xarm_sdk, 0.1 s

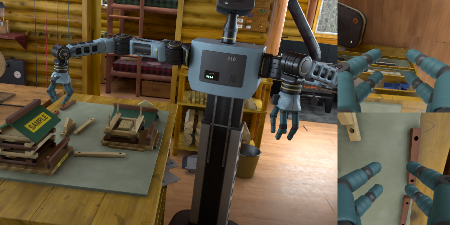R 324 -698 116, 1 -4 -100, 26 -97 4, 32, tips 18 -24 131, 19 24 131, -19 24 131, -19 -24 131. L 505 287 236, 0 0 -100, 93 37 0, 32, tips 19 24 131, 19 -24 131, -19 -24 131, -19 24 131. Base. Camera 1575 269 629, -89 -31 -34, -35 93 8
right.set_servo_cartesian([323.7, -698.0, 116.1, 177.4, 0.0, 14.8])
right.set_gripper_position(246)
right.move_thumb(18.3, -24.1, 131.2)
right.move_index(18.6, 24.4, 131.4)
right.move_middle(-18.6, 24.1, 130.6)
right.move_ring(-18.6, -23.9, 130.9)
left.set_servo_cartesian([505.2, 286.5, 236.2, 180.0, 0.2, 111.9])
left.set_gripper_position(245)
left.move_thumb(18.7, 24.3, 130.6)
left.move_index(18.6, -24.0, 131.3)
left.move_middle(-18.6, -23.9, 131.2)
left.move_ring(-18.6, 24.4, 131.3)
base.move(0.0, 0.0, 0.0)

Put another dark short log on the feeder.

right.set_servo_cartesian([321.5, -746.7, 79.2, 176.2, 0.2, 14.9])
right.set_gripper_position(244)
right.move_index(18.6, 23.8, 131.1)
right.move_middle(-18.6, 24.2, 130.6)
right.move_ring(-18.6, -23.4, 130.9)
left.set_servo_cartesian([505.3, 286.4, 236.1, 180.0, 0.2, 111.9])
left.set_gripper_position(243)
left.move_thumb(18.7, 24.4, 130.6)
left.move_index(18.6, -23.6, 130.5)
left.move_middle(-18.6, -24.2, 131.3)
left.move_ring(-18.6, 23.6, 130.6)
base.move(-0.1, 0.2, 0.0)
